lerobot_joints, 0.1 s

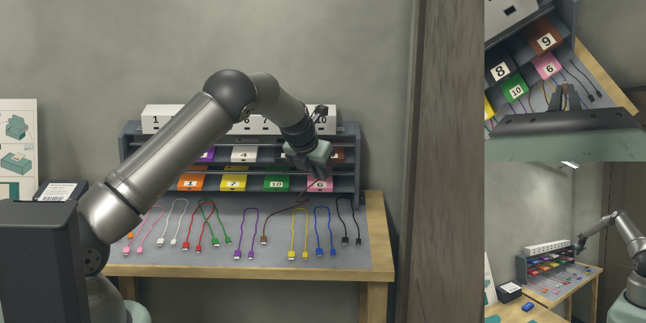R joints 53 54 33 76 -50 29 30, 665 -414 152, 46 -28 -84, -51 -86 1, 11. Torso joints 587. Camera -1127 -411 978, 91 9 -40, 9 -100 -3
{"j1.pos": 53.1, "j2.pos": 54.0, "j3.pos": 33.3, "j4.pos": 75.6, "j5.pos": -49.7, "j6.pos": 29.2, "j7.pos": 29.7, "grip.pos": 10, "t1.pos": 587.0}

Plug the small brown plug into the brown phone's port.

{"j1.pos": 61.9, "j2.pos": 63.9, "j3.pos": 51.0, "j4.pos": 65.0, "j5.pos": -46.1, "j6.pos": 38.2, "j7.pos": -2.8, "grip.pos": 0, "t1.pos": 587.0}
